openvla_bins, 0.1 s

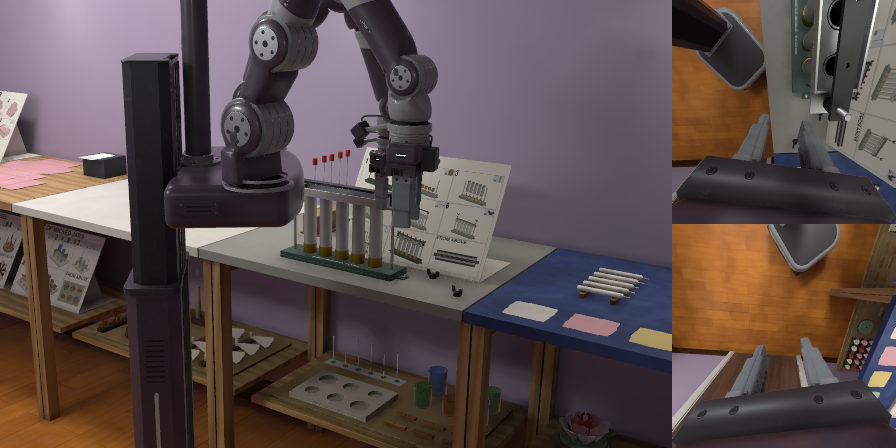R 114 -13 1331, -2 96 26, 34 -24 91, 47. L 123 -50 1897, -2 96 28, 74 -17 66, 42. Base. Camera 649, 1 -97 -26

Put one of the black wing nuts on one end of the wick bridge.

128 128 128 128 128 128 127 142 141 123 128 135 130 115 128 128 128
